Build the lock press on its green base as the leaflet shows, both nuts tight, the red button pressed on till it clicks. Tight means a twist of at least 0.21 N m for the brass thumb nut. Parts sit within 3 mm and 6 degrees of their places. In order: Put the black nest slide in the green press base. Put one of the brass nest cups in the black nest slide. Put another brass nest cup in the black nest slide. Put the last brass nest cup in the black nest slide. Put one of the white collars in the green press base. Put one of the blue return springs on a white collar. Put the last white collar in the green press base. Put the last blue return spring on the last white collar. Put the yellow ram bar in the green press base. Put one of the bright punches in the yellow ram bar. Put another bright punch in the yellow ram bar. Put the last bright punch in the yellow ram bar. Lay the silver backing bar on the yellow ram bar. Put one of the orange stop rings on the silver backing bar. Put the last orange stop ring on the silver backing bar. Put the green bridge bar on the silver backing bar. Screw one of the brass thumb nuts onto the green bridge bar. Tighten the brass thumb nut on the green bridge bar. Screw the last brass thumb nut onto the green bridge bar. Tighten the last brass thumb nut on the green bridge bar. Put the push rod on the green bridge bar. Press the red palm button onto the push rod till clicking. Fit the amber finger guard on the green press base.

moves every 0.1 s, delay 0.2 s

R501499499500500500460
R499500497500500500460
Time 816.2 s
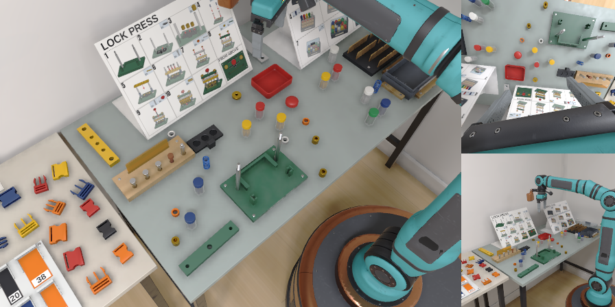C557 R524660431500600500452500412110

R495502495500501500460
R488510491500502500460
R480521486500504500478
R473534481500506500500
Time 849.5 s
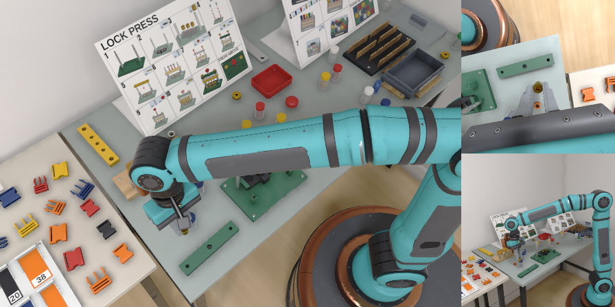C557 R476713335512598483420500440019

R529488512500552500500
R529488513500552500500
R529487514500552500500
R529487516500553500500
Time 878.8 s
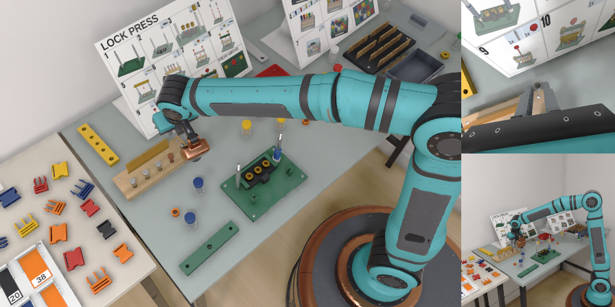C557 R462724413483594529587500549020

R545461458500534500500
R547465455500535499500
R549467453500535499500
R549469452499535499500
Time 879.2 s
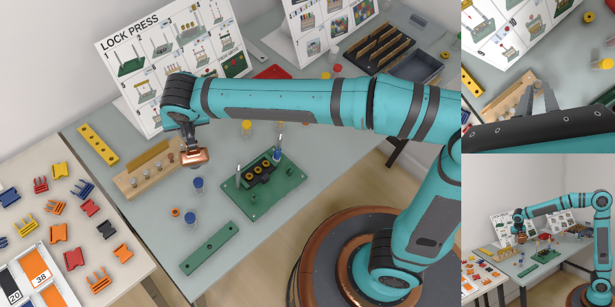C557 R472711403491594533597501523020

R550471452499534500500
R550473452499533500500
R549478452500529500500
R545484455500525499500
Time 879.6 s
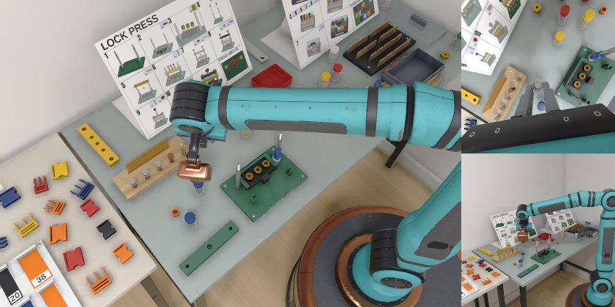C557 R488699387506594533598501481020

R535494464500518499500
R524501476499512499500
R513505487499507499500
hold
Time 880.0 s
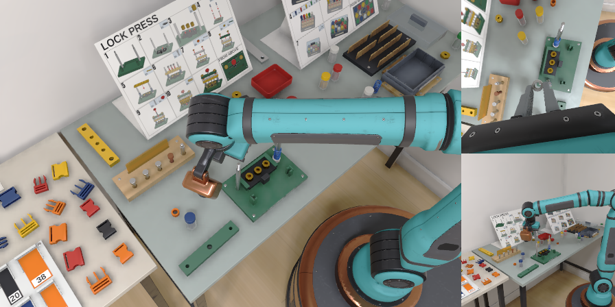C557 R501694374514594531590501456020

hold
hold
hold
R502503500
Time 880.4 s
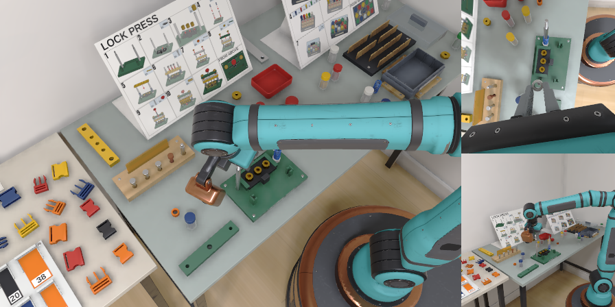C557 R505695370518594529586500449020

R502507500
R502510500
R502512500
R501513499
R501515499500500501500
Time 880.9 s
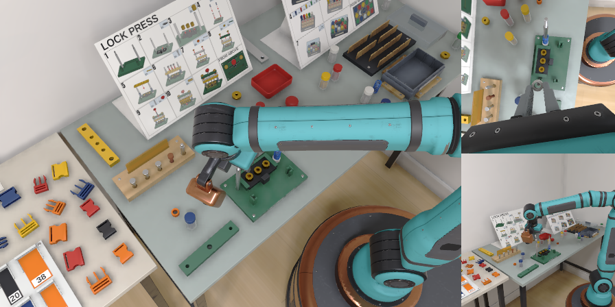C557 R506697370518594529586500449020

R501516500
R501517500
R501517500
R501516500
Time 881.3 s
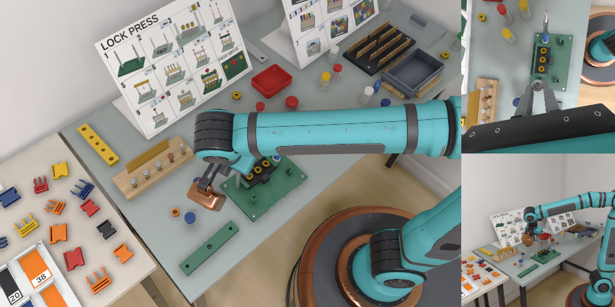C557 R506702370517594529586500449020

R501519500
R501523500
R501528500
R501529500
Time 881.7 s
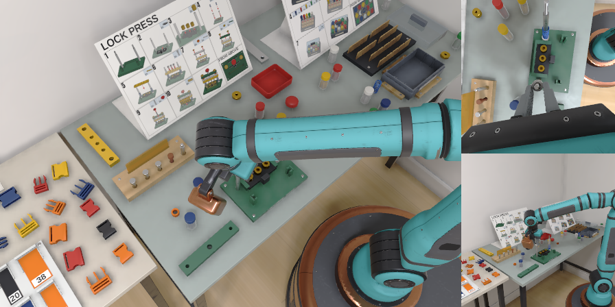C557 R506707370517594529586500449020

R501530500
R501531500
R501531500
R501531500
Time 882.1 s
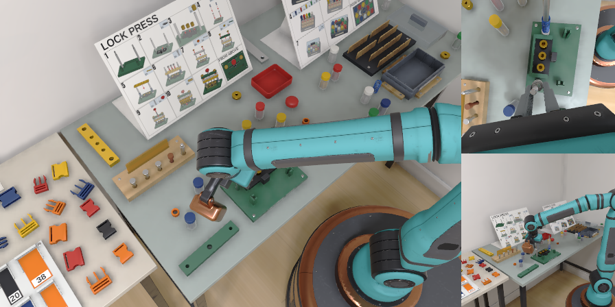C557 R506716370517594529586500449020

R501528499
R501525499
R501518499
R501511500
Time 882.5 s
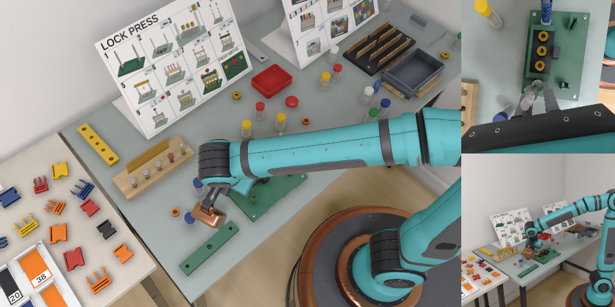C557 R506726370517594529586500449020

R501505500
hold
hold
R501500500500500500510
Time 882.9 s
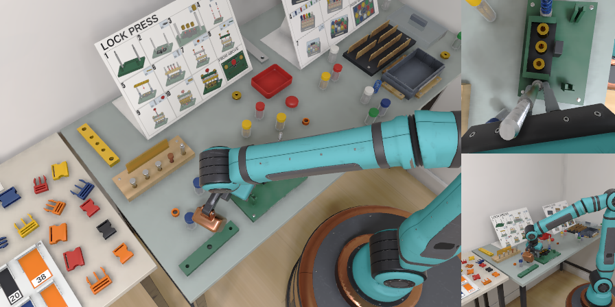C557 R506731370517594529586500449020

R501500500500500500508
hold
hold
R501498500
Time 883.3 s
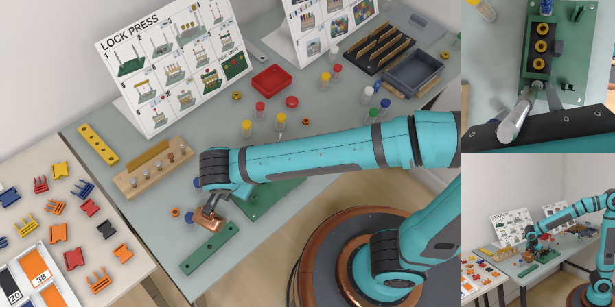C557 R506732370517594529586500449028

R501491500
R501483500
R501470500
R501460500
R501453500
R501449500
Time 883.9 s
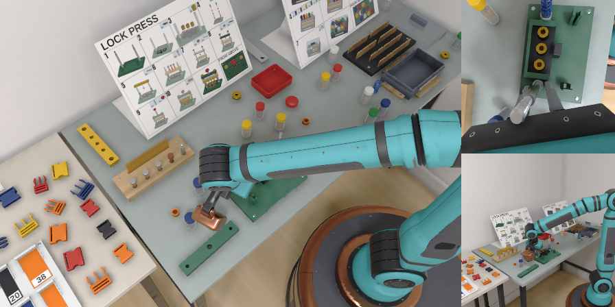C557 R506728370517594529586500449028

R501448500
R501448500
R502449501500501500500
R506451504500503500500
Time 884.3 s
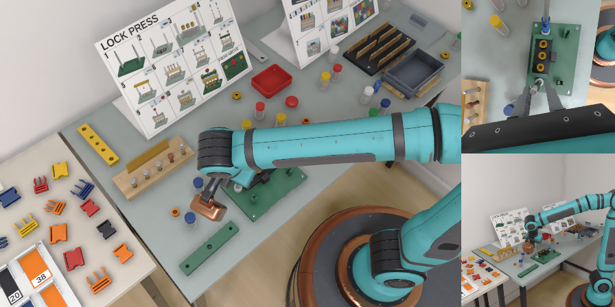C557 R506713370517594529586501449028

R520458515499507500500
R535468527499512500500
R548482539499517501500
R556493544499520501503
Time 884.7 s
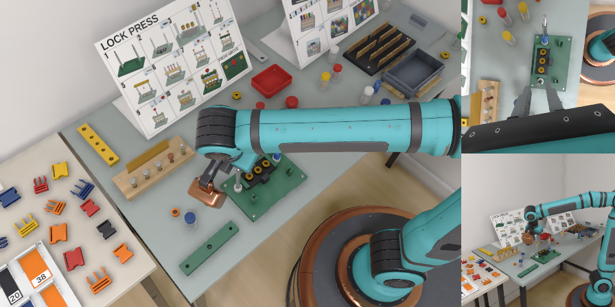C557 R507698371517594529585500447028

R559502547499522501500
R561506548499524501500
R561510548499525501500
R561511547499527501500
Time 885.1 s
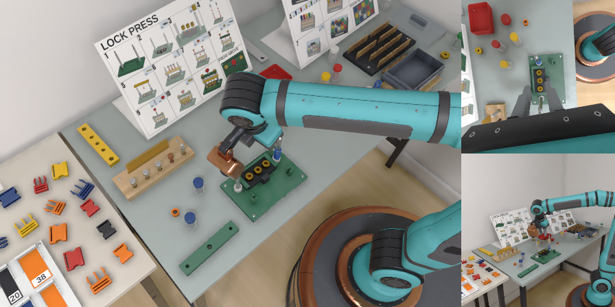C557 R523694383521595523573500432028

R561512547500527501500
R561512547500528501500
R561512547500529501500
R560512547500530502500
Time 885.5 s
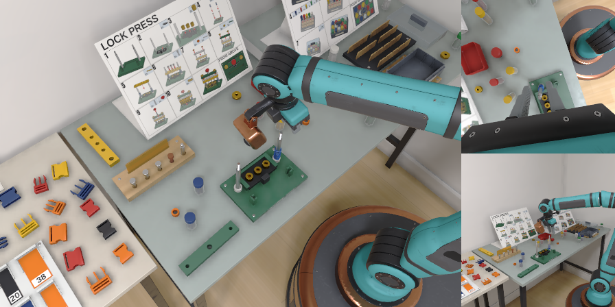C557 R541697398525596515551500414031

R559512547500530502500
R559512547500530502500
R560512547500529501500
R560512548501529501500
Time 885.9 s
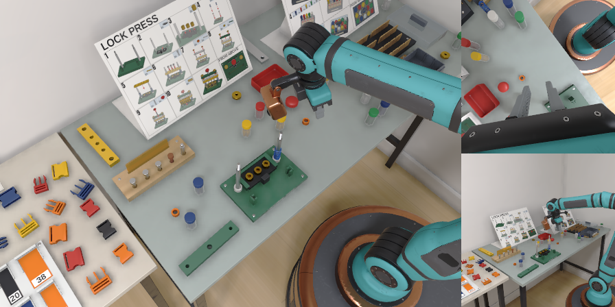C557 R560701413526596505522500402031

R560512548501529501500
R559511548501528501500
R559512548501527501500
R559512548501526501500
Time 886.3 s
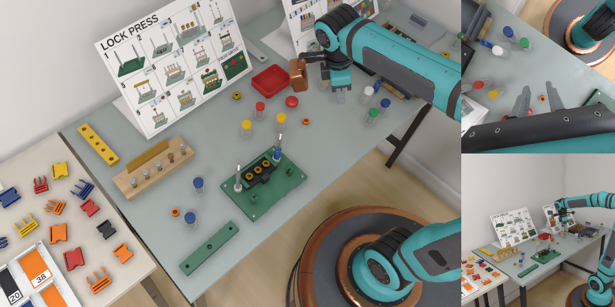C557 R578705427524597497490499400031

R559514548502525501500
R558515548502523501500
R556519546502521501500
R552522542502518500500
